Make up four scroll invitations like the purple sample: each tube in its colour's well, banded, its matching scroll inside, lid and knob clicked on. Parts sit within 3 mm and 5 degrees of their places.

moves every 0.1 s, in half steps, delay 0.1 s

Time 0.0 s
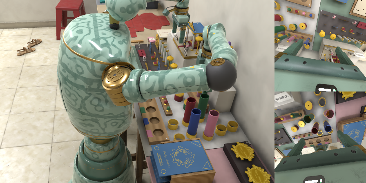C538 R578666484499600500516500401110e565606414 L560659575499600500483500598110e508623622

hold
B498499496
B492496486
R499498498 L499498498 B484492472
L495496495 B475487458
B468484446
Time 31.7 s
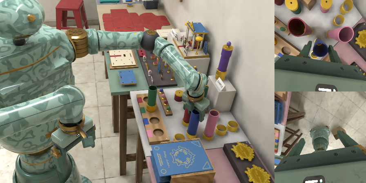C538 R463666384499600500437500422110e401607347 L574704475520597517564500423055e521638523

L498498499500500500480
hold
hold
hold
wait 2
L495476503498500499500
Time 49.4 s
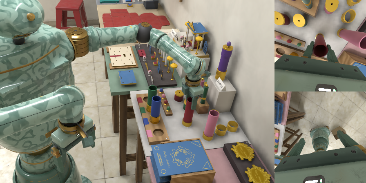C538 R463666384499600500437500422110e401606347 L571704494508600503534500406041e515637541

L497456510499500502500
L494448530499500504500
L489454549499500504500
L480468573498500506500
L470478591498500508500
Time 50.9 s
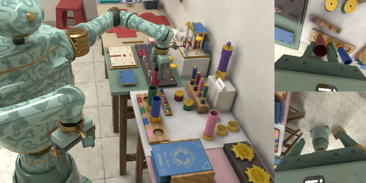C538 R463666384499600501437500422110e401606347 L532691533494600497535500406041e479635578

L477524500
L492516500
hold
hold
hold
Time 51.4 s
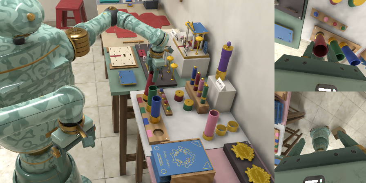C538 R463666384499600500437500422110e401606347 L528696533492600497535500406041e476635579

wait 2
L502510501
L504518501502500501500
L508514502
L508504502501500498500
L498500499503500490500e491508504
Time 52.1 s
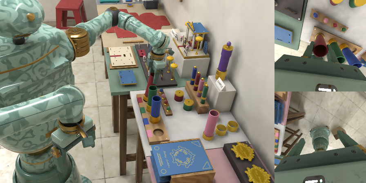C538 R463666384499600500437500422110e401606347 L529699533492600498535501406041e477635579

L485500496507500483500e474512512
L477502492508500477500e467508514
L475506491508500479500
L483512493504500486500
L492516498
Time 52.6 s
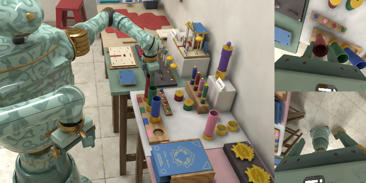C538 R463665384499600500437500422110e401606347 L525700532507600504535501406041e472637581

L498512499
L498506499
L498502499
hold
hold
hold
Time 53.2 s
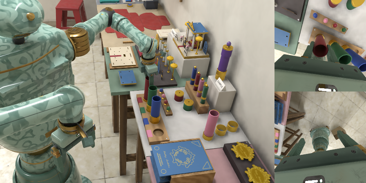C538 R463666384499600500437500422110e401606347 L524702532508600504535501406041e471637581

L498500499500500500515
hold
hold
L499498502
L499486502
L500464500
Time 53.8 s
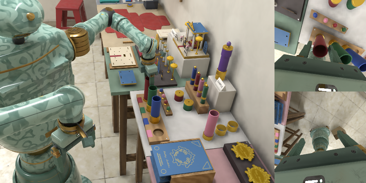C538 R463666384499600500437500422110e401606347 L524702532508600504535501406056e471637581

L503444503501500498496
L509430505501500496500e495494503
L524434511502500494492e507498496
L544452520
L566472530503500497490
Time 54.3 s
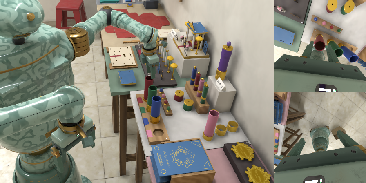C538 R463666384499600500437500422110e401606347 L527688533511599504534500406045e470636582

L585486537503500495500
L596494542503500490491
L600496545503500490500e543508480
L600496545505500491500e545508477
L600494545505502491500
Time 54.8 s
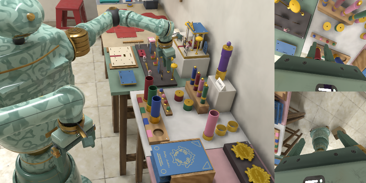C538 R463666384500600500437500422110e401606347 L549684543516599506535500406026e479636578

L600494545503502490500
L600496545503500490500
L596496544505500491500
L587496538505500491500
L568504531
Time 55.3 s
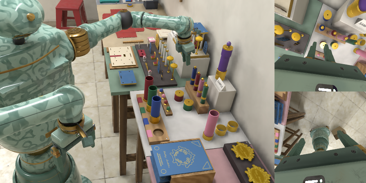C538 R463665384500600500437500422110e401606347 L574683554521597508534500406026e493634569

L548516523502500492500
L529522514
L513518506
L503512503
hold
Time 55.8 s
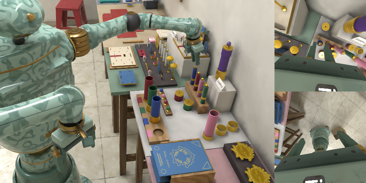C538 R463666384499600500437500422110e401606347 L586687559525596509534500406026e500634563

L498500499
hold
hold
hold
L500512500
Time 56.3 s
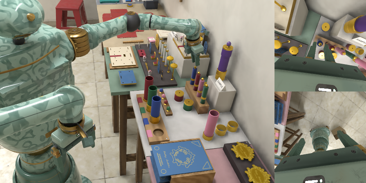C538 R463666384499600500437500422110e401606347 L586688559526596509534500406026e500634563

L500524500
L501528498
L501522498
L500516500
L500508500
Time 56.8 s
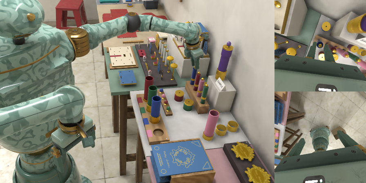C538 R463666384499600500437500422110e401606347 L586693559526596509534500406026e500635563

hold
hold
L498498499500500500474
hold
hold
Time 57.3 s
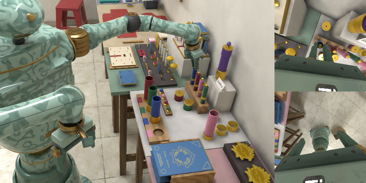C538 R463666384499600500437500422110e401606347 L586694559526596509534500406011e500635562

L499500502
hold
hold
L500474500
L498448499
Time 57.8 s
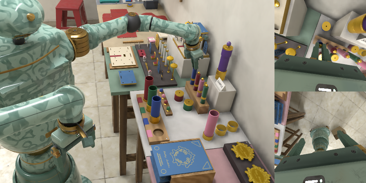C538 R463666384499600500437500422110e401606347 L586694559526596509534500406011e500635562

L497424497500502500500
L490418491502504501500
L476428473502508501500
L460444454500512500500
L446456438500516500500
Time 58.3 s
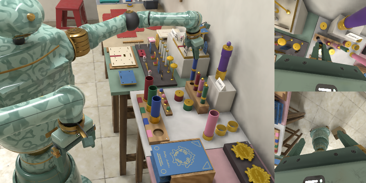C538 R463666384499600500437500422110e401606347 L583676555527596509530500405011e499633564

L435462425500518500500
L431464417499518502500
L429466417499518502500
L431468417499518502500e494504507
L429466417499518504500e499502502
